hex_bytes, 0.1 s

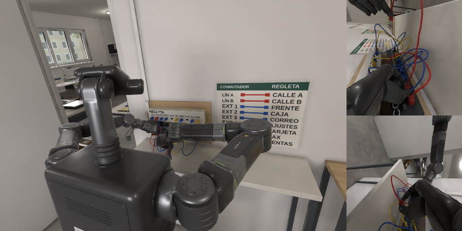R -73 493 809, 25 77 59, -92 0 39, 2, tips 14 36 124, 16 60 125, 7 45 63, -10 44 56, -22 42 51. L -153 518 1044, 35 66 66, -89 3 45, 1, tips 17 -36 124, 16 -58 126, 7 -45 62, -10 -43 56, -22 -42 51. Base. Camera 1456, -4 36 93, 99 10 0

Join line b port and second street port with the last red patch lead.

800800800800800800FFF800800800800800800800800800800800800800800800800800800800800800FFF800800800800800800800800800800800800800800800800800800
